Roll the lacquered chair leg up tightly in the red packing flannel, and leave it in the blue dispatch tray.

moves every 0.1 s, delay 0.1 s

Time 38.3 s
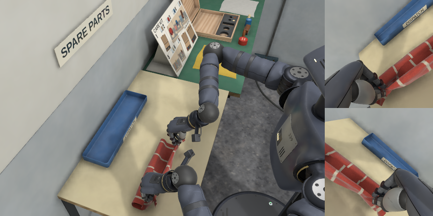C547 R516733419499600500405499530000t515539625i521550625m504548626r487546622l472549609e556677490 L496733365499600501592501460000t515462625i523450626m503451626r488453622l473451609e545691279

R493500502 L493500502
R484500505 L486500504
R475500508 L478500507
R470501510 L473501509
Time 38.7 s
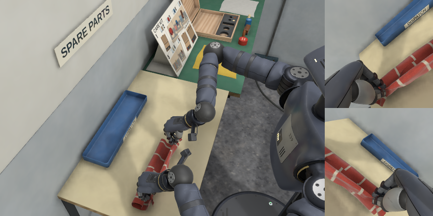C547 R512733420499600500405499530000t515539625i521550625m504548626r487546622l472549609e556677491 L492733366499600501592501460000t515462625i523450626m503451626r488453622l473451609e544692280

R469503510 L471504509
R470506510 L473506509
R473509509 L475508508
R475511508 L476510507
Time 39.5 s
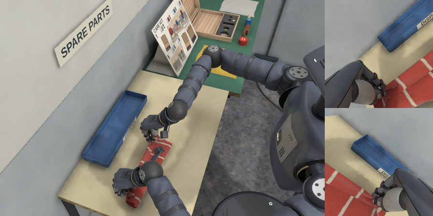C547 R489740428500600500405500530000t515539625i521550625m504548626r487546622l472549609e555680489 L471740373500600500592500460000t515462625i523450626m503452626r488453622l473451609e536695294

R494515502 L496515501e499503504
R498513500i499491496r500501500 L499512501
R500508500t501511495i499497498m500501498r500506500l499505501 L500508500t501489496i498505498m501499499r499495500l499495501
R499503500t501498498i500509501m500511500r500512500l499512501 L500506500t500502498i499493500m501489500r499488500l498490501
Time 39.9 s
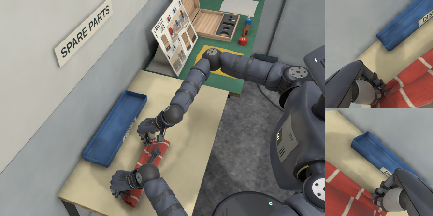C547 R487746428499600500405499530000t515539625i522549625m504548626r487547622l472549609e554683488 L469745374499600501592501460000t515461625i523449626m503451626r488453622l473451609e535696296

R497500501t500489499i500517501m500514500r500514500l499519501 L499504500t500512499i499487499m501483499r499481500l499482501
R497500501t501487500i500518501m500518501r500516501l500514500 L498503500t500515500i499485500m500486499r500483501l501485499
R497499501i500514499m500511499r500511500l501506499 L496500501t500515501i499488500m500491500r501490500l501490499
R496499501t500495500i500506499m500505500l501504499 L495498502t500507500l501495499
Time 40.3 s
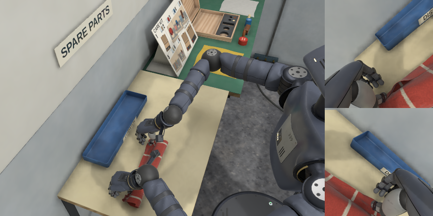C547 R485747429499600500405499530021t515528625i521564626m504565626r487564622l471567610e554683488 L468746374499600500592501460021t515472624i521436626m504434625r487434622l472433610e535697296

R490496503t500499500m500501500 L491496503t500501500i500499500
R486492504 L488493504t500498500l500499500
R489480503 L490482503
R496470497500499501500t500497500i500503500m500503500r500503500l500503500 L494471499
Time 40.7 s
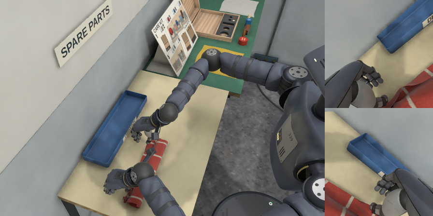C547 R481744430499600500405499530027t515526625i521568626m504567626r487568622l472570609e554682487 L464744376500600501592501460027t515474624i521433626m504433625r488432622l472430609e534696299

R503470482501497502500t500489500i500511500m500512500r500511500l501511500 L500465487500499501500
R509478466502496503500t500486500i500514500m500514500r500511500l500514500 L504467474500498500500
R512490453502495504500r500511500 L505473461
R512498447502494505500 L505480454500498499500e516487467
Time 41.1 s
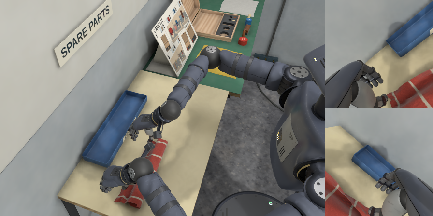C547 R483733421496600502403495525050t515515625i521579626m504579626r487578622l472582610e551677484 L464730369499600501592501462026t515474624i521433626m504433625r488432622l472430609e534691295

R513502447502493505500 L506483453e518487467
R512502452502494505500 L506484457500498500500
R510501463501495504500 L505487467500498500500
R507501474501497502500 L504491477
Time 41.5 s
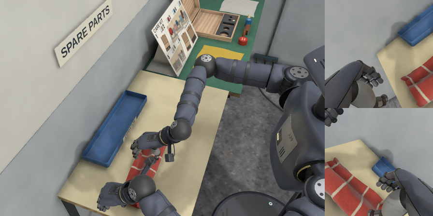C547 R487734399488599504402488516055t515512625i521582626m504582626r487583622l472584609e545678471 L466723350499600501594501465026t515474624i521433626m504433625r488432622l472430609e541686282

R503501487501498501500 L501496489499499499500
L500499497
hold
hold
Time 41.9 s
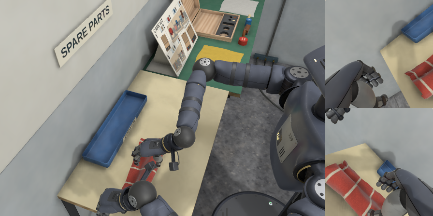C547 R488734394487599505402486514055t515512625i521582626m504582626r487583622l472584609e543678465 L467722345500600500594500466026t515474624i521433626m504433625r488432622l472430609e544685278

hold
hold
R501504500500501500500
R501510500500503500500
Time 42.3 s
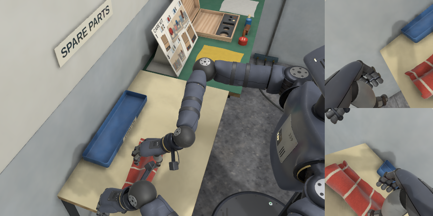C547 R488734394487599505402486514055t515512625i521582626m504582626r487583622l472584609e543678465 L467722345500600500594500466026t515474624i521433626m504433625r488432622l472430609e544685278

R501516500500504500500
R501518499500504500500
R502518499500503500500
R501516500
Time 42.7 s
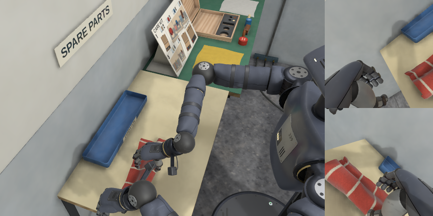C547 R489741394487599505403486519055t515512625i521582626m504582626r487583622l472584609e543681463 L467722345500600500594500466026t515474624i521433626m504433625r488432622l472430609e544685278

R500515501
R500514500
R501512500
R501510500t500506500i500496500m500495500r500496500l500496500
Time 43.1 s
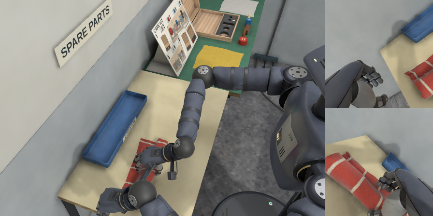C547 R489747394487599505403486520055t515512625i521582626m504582626r487583622l472584609e543685462 L467722345500600500594500466026t515474624i521433626m504433625r488432622l472430609e544685278

R500507500t500513500i500488500m500488500r500488500l500489500
Rt500513500i500488500m500487500r500488500l500489500
R500501500t500511500i500487500m500487500r500488500l500489500
Rt500509500i500493500m500494500r500494500l501490500
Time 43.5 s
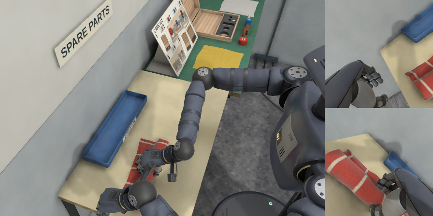C547 R489750394487599505403486520033t515523625i521572626m504570626r487571622l472573609e543686462 L467722345500600500594500466026t515474624i521433626m504433625r488432622l472430609e544685278

Rt500501499i500492499m500493499r500494500l501495500
Rt501509498i499492498m501495498r500492500l500493500
Rt502522494i499486496m501492497l500495500
Rt503534489i499482494m501490496
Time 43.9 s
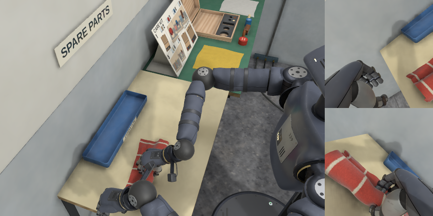C547 R489749394487599505403486520032t515521625i521568626m504566626r487563622l472564610e543686462 L467722345500600500594500466026t515474624i521433626m504433625r488432622l472430609e544685278

Rt504537487i499481494m500490496r501494498
Rr501493497
Ri499480494
Rr501494498
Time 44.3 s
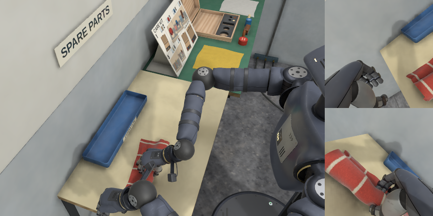C547 R489749394487599505403486520030t515522625i521568626m504566626r487563622l473562609e543686462 L467722345500600500594500466026t515474624i521433626m504433625r488432622l472430609e544685278

Rt503535488l500499500
Rt503534489i500481495m501490497r501495498
R499500501t503531490i500482495
R496494502t502530491i499483495
R492485504t502529491i499483495r500496499l500499500
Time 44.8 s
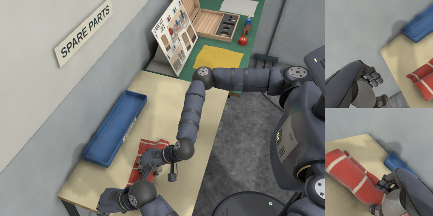C547 R489749394487599505403487520031t516522625i522568626m504566626r488563622l472561609e543686462 L467722345500600500594500466026t515474624i521433626m504433625r488432622l472430609e544685278

R488478510t501528492i499484496m500491497r500497499
R487476518t501527493
R488481529i499485496
R490488537t501524494i499486496m500492497e510494531
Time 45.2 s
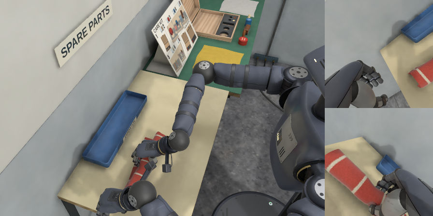C547 R484741400487599506403486520031t516521625i521568626m504566626r487562622l472560609e544681465 L467722345500600500594500466026t515474624i521433626m504433625r488432622l472430609e544685278

R491494543500499500500t501524494e513499534
R492497545e516498536
R493499546m501493498
R494499545500499500500
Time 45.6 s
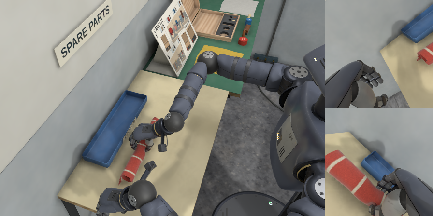C547 R480738418487599505403486519031t516521625i520568626m503565626r487562621l472560609e549680479 L467722345500600500594500466026t515474624i521433626m504433625r488432622l472430609e544685278

R494499544t501525494
R493498542
R494498535
R496498526
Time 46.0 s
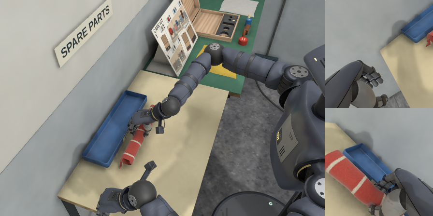C547 R478738436487599505403486518031t516521625i521568626m504565626r487562621l472560609e557678491 L467722345500600500594500466026t515474624i521433626m504433625r488432622l472430609e544685278

R498499513500499500500t501524494
R500499504
hold
hold
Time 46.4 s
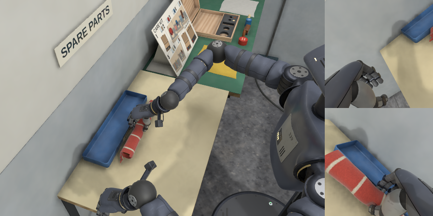C547 R477738442487599505402487517031t516521625i521568626m504565626r487562621l472560609e560678495 L467722345500600500594500466026t515474624i521433626m504433625r488432622l472430609e544685278

hold
hold
hold
R491500503
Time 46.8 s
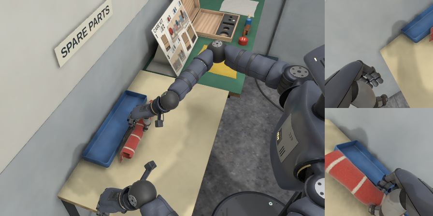C547 R477738442487599505402487517031t516521625i521568626m504565626r487562621l472560609e560678495 L467722345500600500594500466026t515474624i521433626m504433625r488432622l472430609e544685278

R481500506
R473500510
R470501511
R469503511500501501500
